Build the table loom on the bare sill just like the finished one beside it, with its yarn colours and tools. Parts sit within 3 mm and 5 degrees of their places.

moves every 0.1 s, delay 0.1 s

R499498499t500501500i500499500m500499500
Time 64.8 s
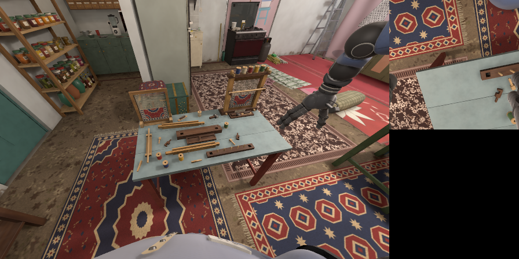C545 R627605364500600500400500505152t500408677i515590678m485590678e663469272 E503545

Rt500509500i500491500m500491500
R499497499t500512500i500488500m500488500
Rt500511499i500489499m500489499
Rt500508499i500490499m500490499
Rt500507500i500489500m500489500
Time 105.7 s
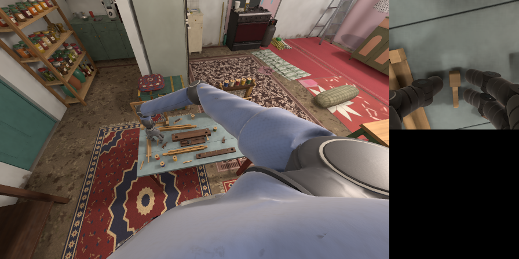C554 R415738395504600500600496494027t500474677i515523678m485523678e503597378 E477553

Rt500505500i500495500m500495500
Rt500506500i500495500m500495500
Rt500506500i500495500m500495500
Rt500505500i500495500m500495500
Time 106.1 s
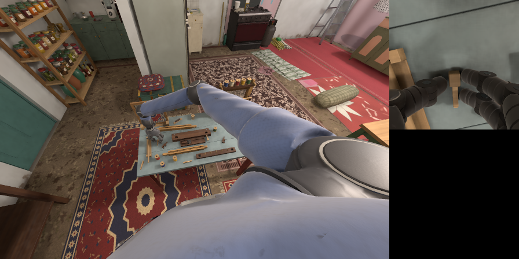C554 R415738395504600500600496494016t500480677i515518678m485518678e503597378 E477553

Rt500501500i500499500m500495500
Rt500504498i500498499m500498499
Rt500508497i500495498m500496498
Rt500513495i500491497m500493497
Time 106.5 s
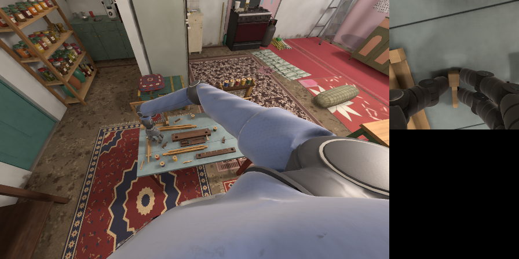C554 R416738395505600500600495494011t500482677i515516678m485515678e503597377 E477553

Ri500491496m500492497
R501497499i500490496
R502487499500502499500m500492497
R503477498501507500500
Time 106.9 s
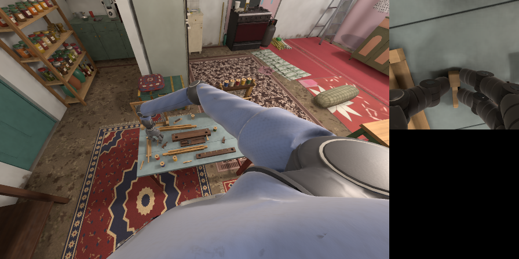C554 R416738395505600500600495494009t500484676i515516678m485515678e503597377 E477553

R509476496501518501500
R516480494501529500500e524499508
R520484494501537501500e528504507
R522487492501542501500
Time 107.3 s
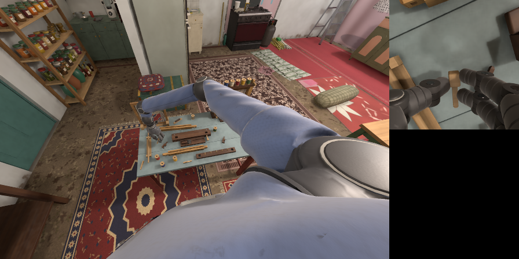C554 R421727393504600500592497461009t500484676i515515678m485515678e516594383 E477553

R524488492501545501500
R523488492501544501500
R523490493501544501500
R522493492500544501500
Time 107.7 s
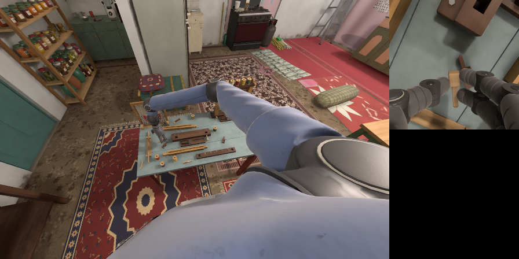C554 R431723390501600501547500412009t500484676i515515678m485515678e532600384 E477553

R522496492500544501500
R523499492500545501500
R524502492499545501500
R524505493499545501500
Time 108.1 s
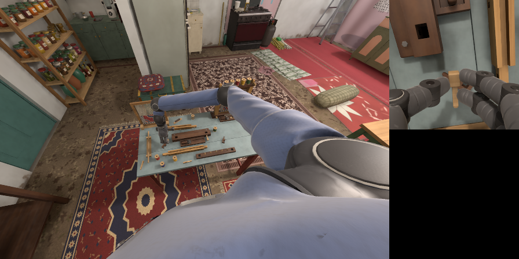C554 R440721388499600500490500401009t500484676i515515678m485515678e543605382 E477553

R523507493499544501500e526515492
R523509492499544501500e526512493
R522509493499543501500e524503497
R521509492499541501500e522504496
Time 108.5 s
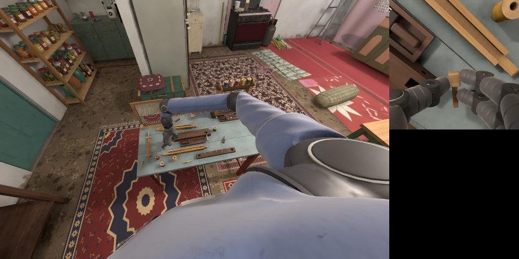C554 R451725385497600500423498436009t500484676i515515678m485515678e559611379 E477553

R518508494499534500500e521508493
R515508494499528501500e517511492
R510509497499520501500
R506510499499514500500
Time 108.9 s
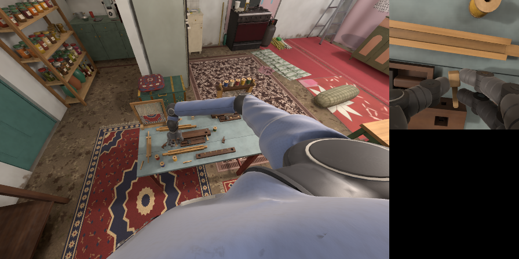C554 R459729383496600500402496480009t500484676i515515678m485515678e566615376 E477553

R504510500500508500500
R501508500
R500505500500501500500
R500503499
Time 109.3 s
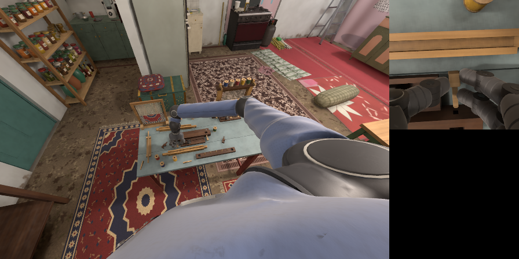C554 R460734383495600500401495490009t500484676i515515678m485515678e567617375 E477553

hold
hold
hold
R499499500501500500500
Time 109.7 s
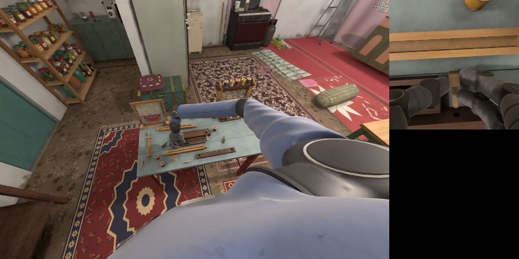C554 R460735384496600500401496490009t500484676i515515678m485515678e567618374 E477553

R499498503
R499498504501500501500
R498498504
R498499504
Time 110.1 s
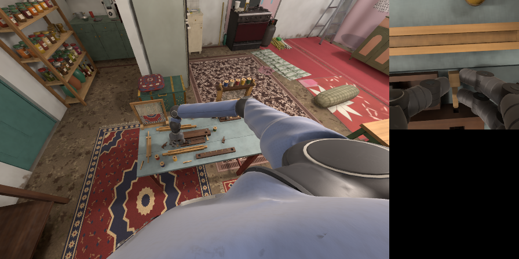C554 R460735385495600501401495490009t500484676i515515678m485515678e567618374 E477553

R498498505
R499498505
R499498504
R498499504
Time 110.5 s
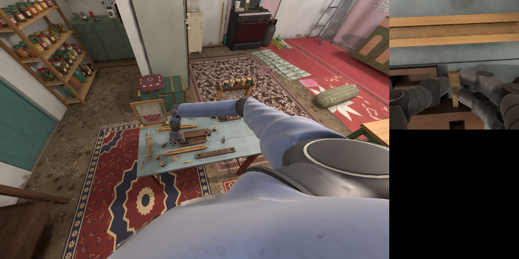C554 R459734388495600501401495490009t500484676i515515678m485515678e567617375 E477553

R498499504
R499498503
R499498502
hold
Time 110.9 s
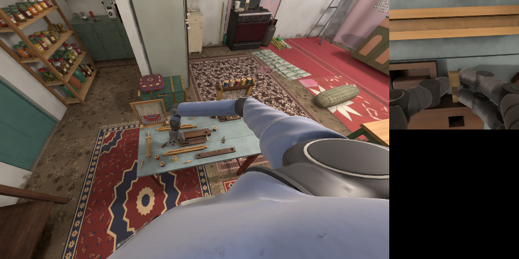C554 R459734390495600501401495490009t500484676i515515678m485515678e566617375 E477553

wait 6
Rt500506498i500494498m500495498
Rt500501500i500499500m500499500
Rt500499500i500501500m500501500
Rt500498500i500503500m500503500
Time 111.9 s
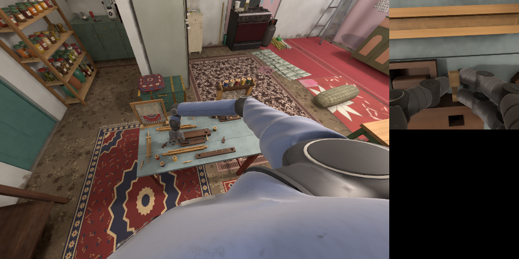C554 R459734390495600501401495490011t500482677i515516678m485515678e566617375 E477553

Rt500497500i500504500m500504500
Rt500495500i500505500m500507500
Rt500495500m500507501
Rt500494500m500507501
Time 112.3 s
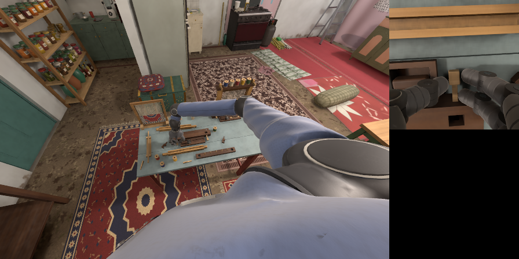C554 R459734390494600501401495490018t500480676i515521678m485519678e566617375 E477553

Rm500506500
Rt500494500m500505500
Rt500494501
hold
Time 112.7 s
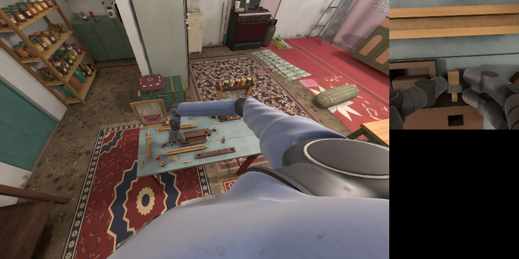C554 R459734390494600501401495490023t500477675i515522678m485524678e566617375 E477553

hold
R500488501t500493502i500502500m500505501
R500477504500499500500t500485502i500511500m500513501
R499474516500495500500t500478500i500523500m500521500
R498478529501492499500t500478500i500526500m500522500
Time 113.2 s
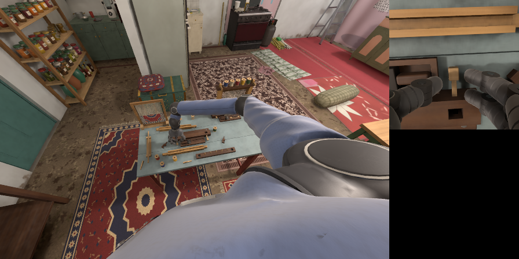C554 R459729391494600501401494488040t500467677i515528678m485531678e566613377 E477553

R496486537500491498500
R496493540500489498500m500508500
R496497541501488499500e481486509
R497496541501489499500
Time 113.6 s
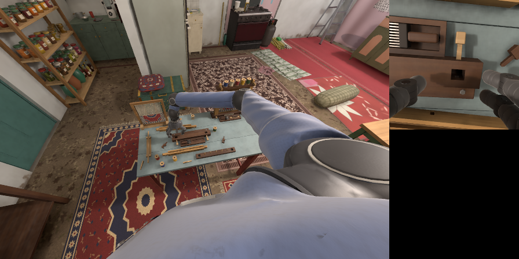C554 R457724406496600500403496475078t500449677i515550678m485549678e561608380 E477553

R497496541501489499500
R496497541501488499500
R496496542501488499500
R496496541501489499500
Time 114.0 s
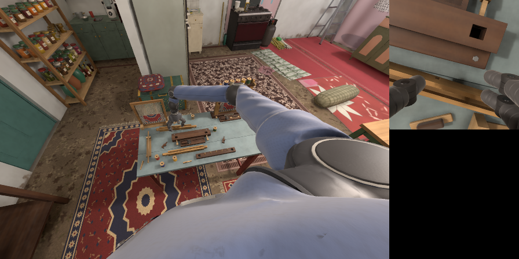C554 R455723428498600500410498456080t500448677i515551678m485550678e548601384 E477553

R497496541501489499500
R497497541501488499500
R496498537501489499500
R497500532501491499500
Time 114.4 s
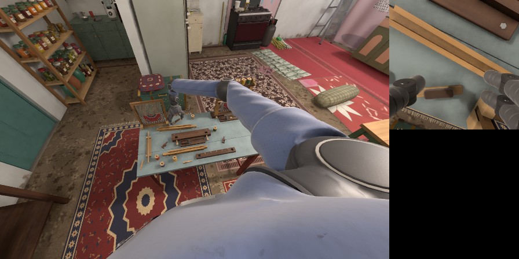C554 R454723444499600499418498442080t500448677i515551678m485550678e537597385 E477553

R498503520502495499500
R499505510502497499500
R500504502
hold
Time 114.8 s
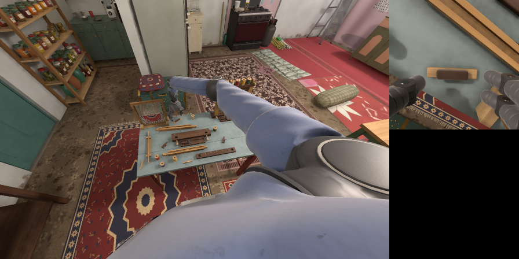C554 R454725455500600500425500434080t500448677i515551678m485550678e524596383 E477553

hold
hold
hold
hold
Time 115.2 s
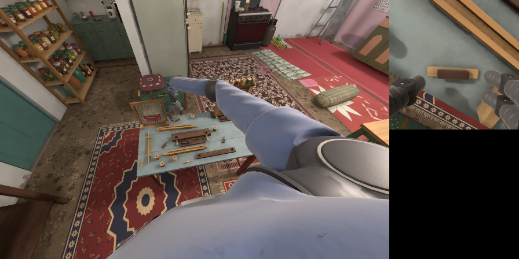C554 R453725455500600500425500434080t500448677i515551678m485550678e524596383 E477553

hold
R500498497
hold
hold
hold
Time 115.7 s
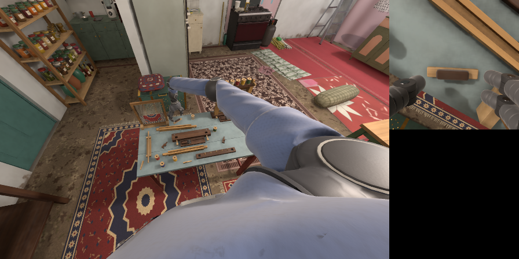C554 R453725455500600500425500434080t500448677i515551678m485550678e524596383 E477553

R499511499500499500500
R499524500500498500500
R499526499
R500519499
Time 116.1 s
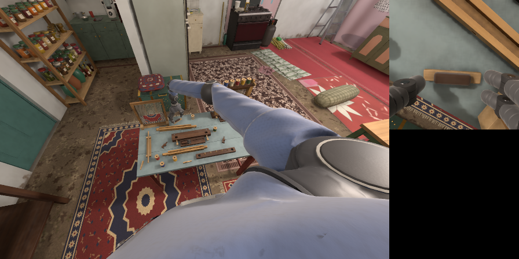C554 R453732455500600500426500433080t500448677i515551678m485550678e519599381 E477553

R500510498
hold
hold
Rt500499500
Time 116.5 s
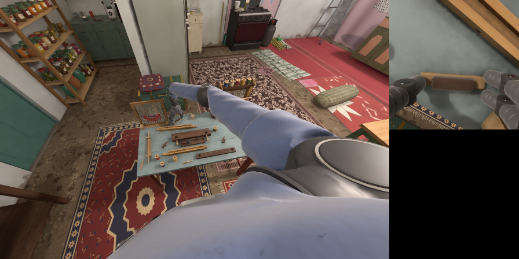C554 R453736456500600500426500433079t500449677i515551678m485550678e514602379 E477553

Rt500504500i500496500m500496500
Rt500505500i500495500m500495500
hold
Rt500505500i500495500m500495500
Rt500505500i500495500m500500499
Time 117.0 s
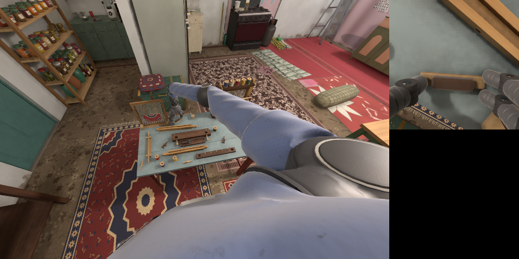C554 R453736456500600500426500433072t500453677i515547678m485547678e514602379 E477553

Rt500505500i500495500
Rt500502500i500498500m500498500
Rt500505499i500496499m500495500
Rt500508499i500493499m500493500
Rm500493499
Rt500509499
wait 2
R500487496
R502477494
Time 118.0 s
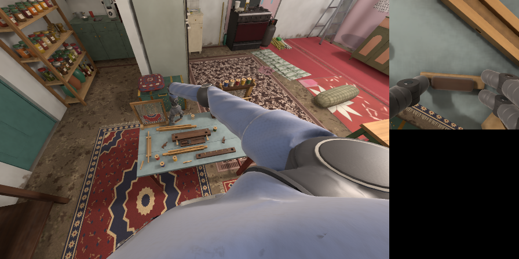C554 R453736455500600500426500433071t500454677i515547678m485547678e514602378 E477553

R510476485499503500500
R517482472499506500500
R523486463500508500500
R526488457500509500500
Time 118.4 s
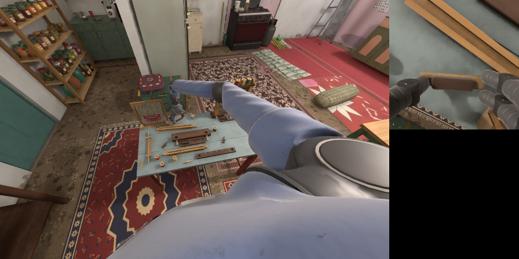C554 R458727447500600501422501438071t500454677i515547678m485547678e533599383 E477553

R529488453499511501500
R533488448498512501500
R538490444499513500500
R541493445499513500500e558505488
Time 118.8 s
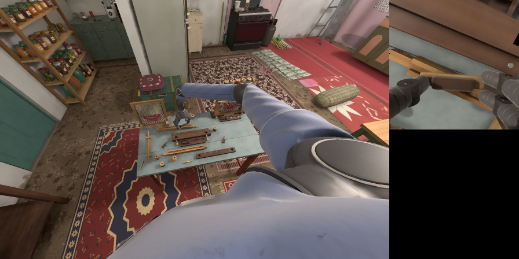C554 R472722426500600501412500452071t500454677i515547678m485547678e562602383 E477553

R544497448498513500500e554497489
R548504453498513500500e552497487
R547510460499512499500
R540514469499510499500
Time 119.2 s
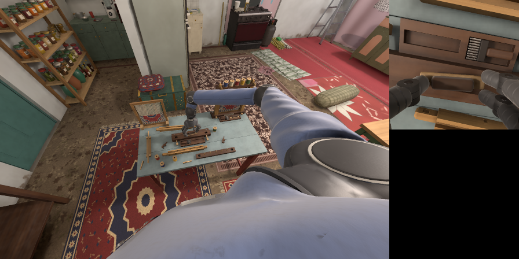C554 R492723405500600501405500470071t500454677i515547678m485547678e587602378 E477553

R529514479499508500500
R517513488
R507510494499501500500
R501505498
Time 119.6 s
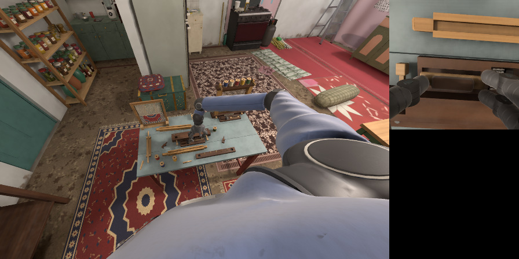C554 R503730398500600500402500479071t500454677i515547678m485547678e600604372 E477553

hold
hold
hold
hold
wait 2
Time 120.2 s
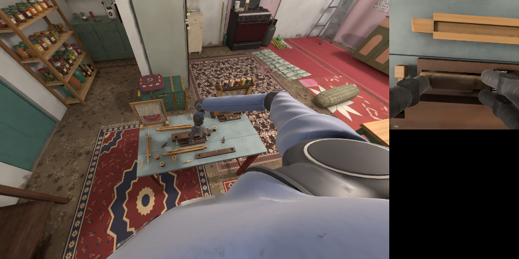C554 R503731398500600500402500479071t500454677i515547678m485547678e600605372 E477553

hold
R500499500
R500501500
R500503500
R500504500
R500504500500499500500
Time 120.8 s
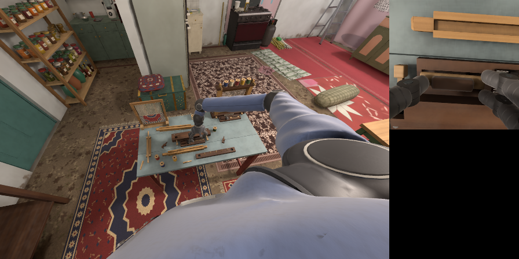C554 R503732398500600500402500479071t500454677i515547678m485547678e600605372 E477553

R499504499
R499504498
R500498499
hold
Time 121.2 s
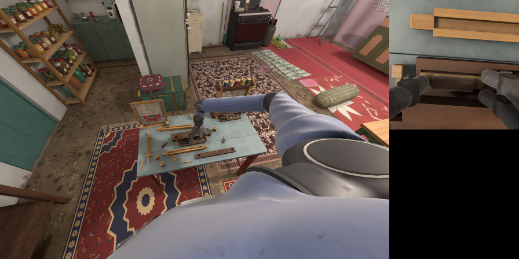C553 R503733399501600500402501478071t500454677i515547678m485547678e599606372 E477553

R499499499
hold
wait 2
R499497498
R499496498
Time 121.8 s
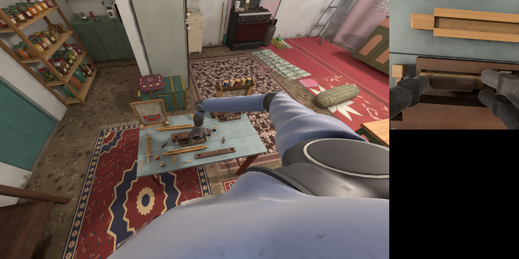C554 R503733398500600500402500478071t500454677i515547678m485547678e599606372 E477553

R499495499
R500495499
R500495499
R500495499
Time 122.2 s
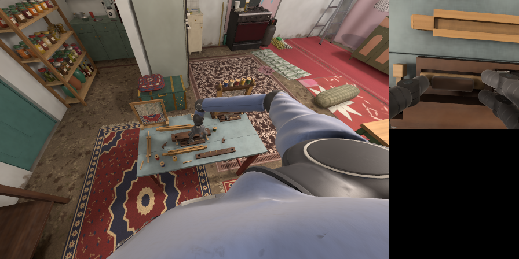C554 R503732398500600500402500478071t500454677i515547678m485547678e600605372 E477553

R500495499
hold
hold
hold
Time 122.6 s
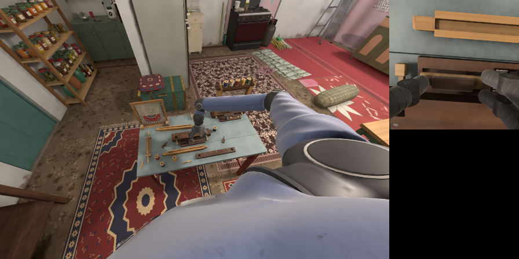C554 R503731398500600500402500478071t500454677i515547678m485547678e600605372 E477553

R499500499
R499502498
R499503498
R499504498
R499504498
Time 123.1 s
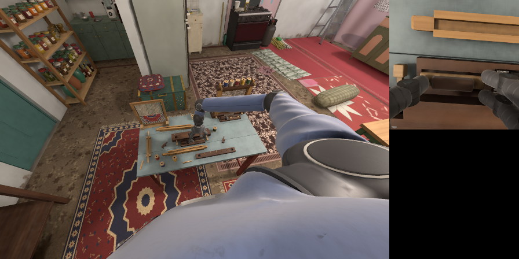C554 R503732398500600500402500478071t500454677i515547678m485547678e599606372 E477553

R499504499
R499504499
R499504499
R500498499
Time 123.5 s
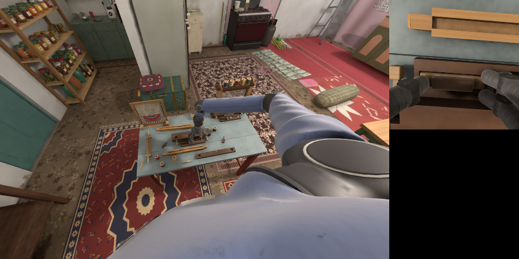C554 R503734398500600500402500478071t500453677i515547678m485547678e599607371 E477553

R500498499
hold
hold
hold
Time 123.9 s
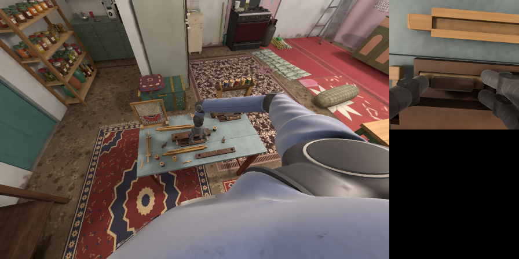C554 R503734398500600500402500478071t500453677i515546678m485546678e599607371 E477553

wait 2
Rt500507499i500495500m500495500
R500498499500501500500t500501499i500500499m500500501
Rt500495500i500504500m500504500
Rt500493500i500505500m500505500
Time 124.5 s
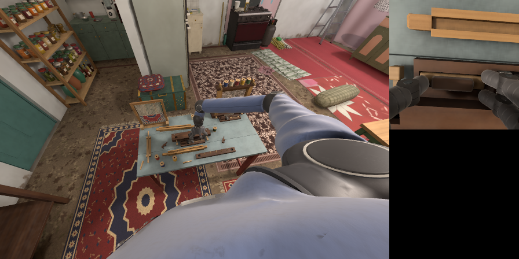C554 R503734398500600500402500479071t500453676i515547678m485547678e599607371 E477553

R499499498m500505499
Rm500503500
hold
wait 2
R499488500t500506500i500494500m500494500
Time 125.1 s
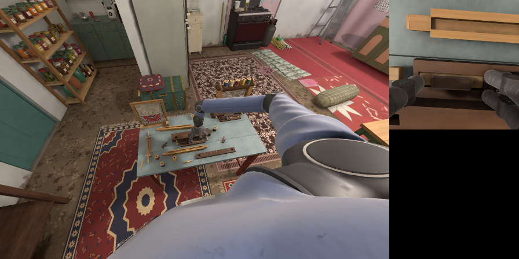C554 R503734398500600500402500479082t500447677i515551678m485552678e599607371 E477553

R499477501500502500500t500512500i500488500m500488500
R495474507500510500500t500512500i500488500m500488500
R491479515500520499500t500512500i500488500m500488500
R486487524500530499500t500502500i500499500m500499500
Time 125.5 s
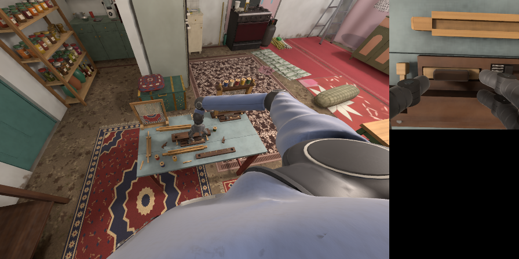C554 R501726401499600500401499490061t500458677i515541678m485541678e598604373 E477553

R483495529500538500500t500505499i500496499m500496499
R482498531501541500500t500501500i500499500m500499500e474498511
R481497532501542499500t500504500i500496500m500497500e471493514
R481496532501542499500m500498500e471500509
